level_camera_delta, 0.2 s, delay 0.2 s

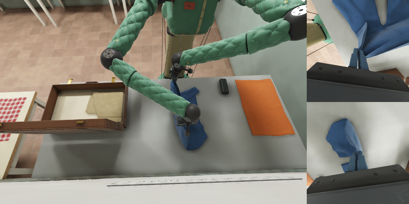R 170 856 254, 0 100 1, -99 0 -11, 5. L 137 856 583, 1 100 0, -46 1 -89, 5. Base. Camera 1894, -2 90 43, 100 2 0

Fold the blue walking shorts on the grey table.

R453545494500500500495 L452545494500504500495 B500500500
